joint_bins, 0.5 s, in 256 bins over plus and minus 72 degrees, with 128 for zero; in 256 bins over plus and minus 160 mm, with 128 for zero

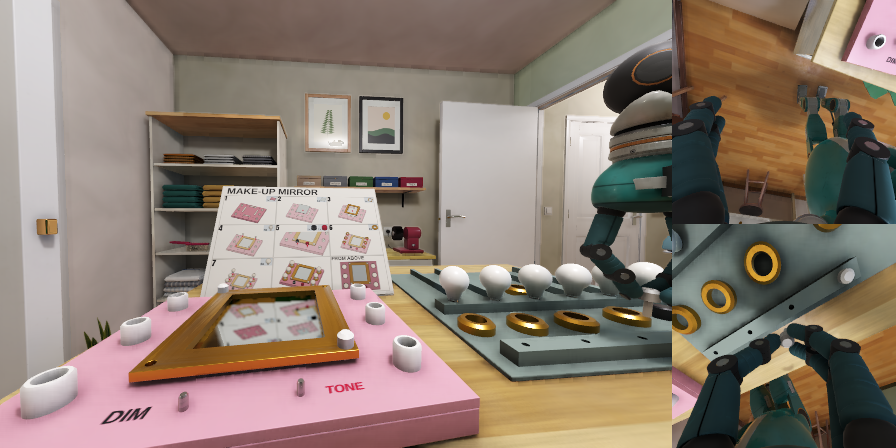R joints 91 129 -76 129 -73 75 -26, 305 -454 92, 0 -1 -100, -68 -73 0, 7, tips 0 -12 145, 12 11 146, -12 13 146. L joints 28 120 23 127 -52 92 -39, 320 301 218, 0 0 -100, 0 -100 0, 126, tips 0 75 145, 12 -74 147, -12 -74 147. Torso joints 411. Base. Head -20 2. Camera 185 -31 171, 94 -34 -3, -34 -94 0

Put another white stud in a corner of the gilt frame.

138 95 145 133 129 146 154 0 128 128 128 128 128 128 128 128 128 128 128 128 128 128 128 128 255 128 128 128 128 128 128 128 128 128 129 128 128 128 128 128
